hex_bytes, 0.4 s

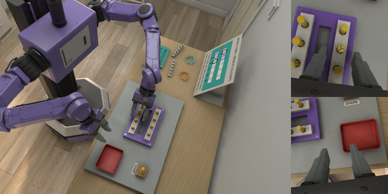R -56 917 336, 48 86 -17, -32 -1 -95, 40. L 86 982 461, -19 84 -51, -93 0 35, 48. Base. Camera 1057, 11 86 49, 99 -12 0

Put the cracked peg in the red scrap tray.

8008008008008008009307B37FC8787F57F28067D4800800800
